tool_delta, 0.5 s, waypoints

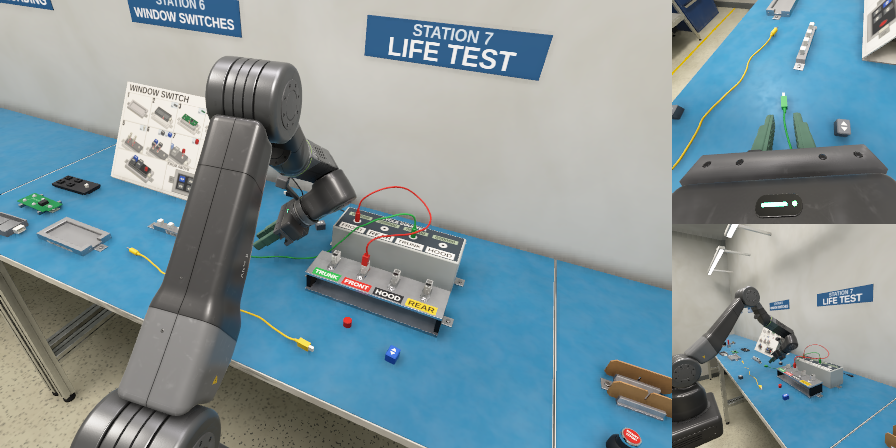R -155 590 766, -77 64 4, 6 0 100, 26. Base. Camera 1498, 2 57 82, 100 -4 0

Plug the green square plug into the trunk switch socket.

R507501562499499500500 B500500500
